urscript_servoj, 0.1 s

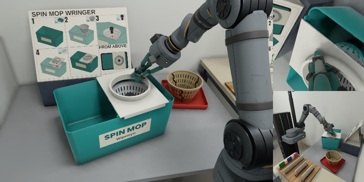R joints -83 80 28 102 44 45 -48, 547 335 214, 34 54 -77, 7 -83 -55, 14. Torso joints 671. Camera -190 466 691, 79 -14 -59, -16 -99 2
servoj([-1.4561, 1.4008, 0.4953, 1.7733, 0.7653, 0.7866, -0.8370])
rq_move(228)
set_torso([0.671])

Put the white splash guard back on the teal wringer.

servoj([-1.4651, 1.4143, 0.5109, 1.7649, 0.7738, 0.7930, -0.8480])
rq_move(239)
